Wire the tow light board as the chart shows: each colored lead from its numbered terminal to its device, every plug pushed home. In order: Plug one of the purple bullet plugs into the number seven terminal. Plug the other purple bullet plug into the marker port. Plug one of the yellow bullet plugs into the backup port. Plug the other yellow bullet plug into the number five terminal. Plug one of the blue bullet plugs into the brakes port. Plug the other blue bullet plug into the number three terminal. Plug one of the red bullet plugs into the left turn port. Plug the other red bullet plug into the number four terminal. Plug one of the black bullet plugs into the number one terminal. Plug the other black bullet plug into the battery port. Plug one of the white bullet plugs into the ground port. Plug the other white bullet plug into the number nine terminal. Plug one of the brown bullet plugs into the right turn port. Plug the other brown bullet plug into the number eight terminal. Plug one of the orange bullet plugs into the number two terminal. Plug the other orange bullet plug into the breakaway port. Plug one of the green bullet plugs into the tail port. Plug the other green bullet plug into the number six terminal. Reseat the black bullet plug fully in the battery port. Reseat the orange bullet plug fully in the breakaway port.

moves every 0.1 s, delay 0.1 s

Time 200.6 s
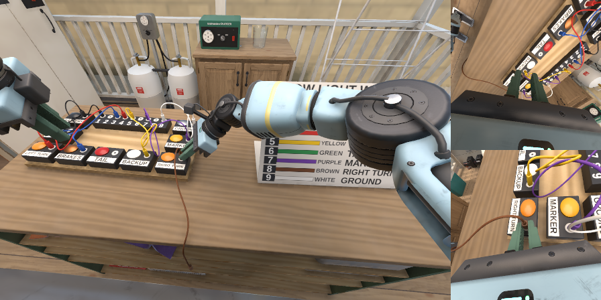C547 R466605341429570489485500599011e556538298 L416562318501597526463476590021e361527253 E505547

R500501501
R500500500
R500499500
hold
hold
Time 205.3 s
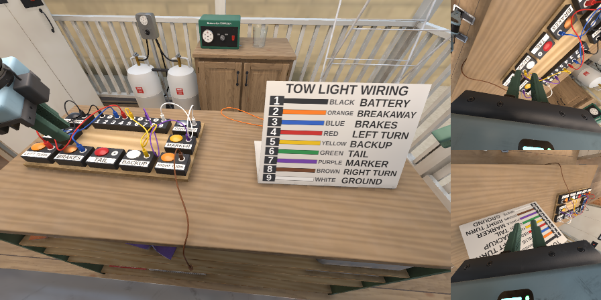C547 R591553305445582514417446487021e644532228 L416562318501597526463476590021e360527253 E505547

B499519495
B498523494
B498526494
B498528493
B498531492
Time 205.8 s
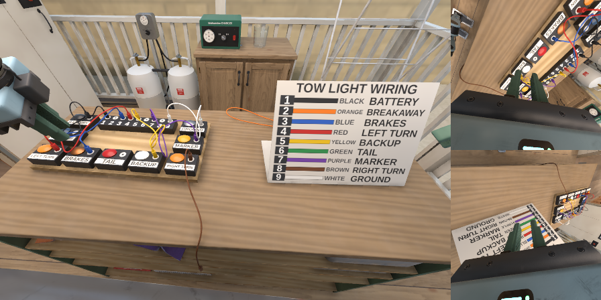C547 R591552305445582514417446487021e644532228 L416562318501597526463476590021e361527253 E505547

B498533491
B498535491
B497537491
B497539490
B497539490
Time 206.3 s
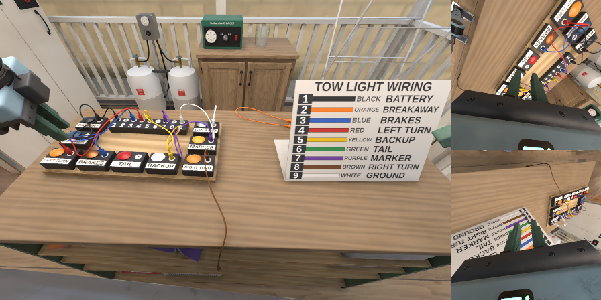C547 R591552305445582514417446487021e644532228 L416562318501597526463476590021e361527253 E505547

B498538490
B498538490
B498538490
B497536491
B497534491
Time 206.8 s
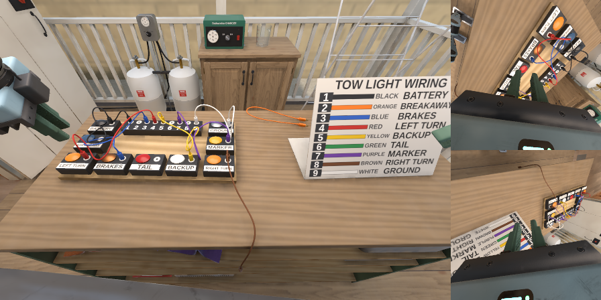C547 R591553305445582514417446487021e644532228 L416562318501597526463476590021e361527253 E505547

B498532492
B498530493
B498526493
B499523494
B499519495
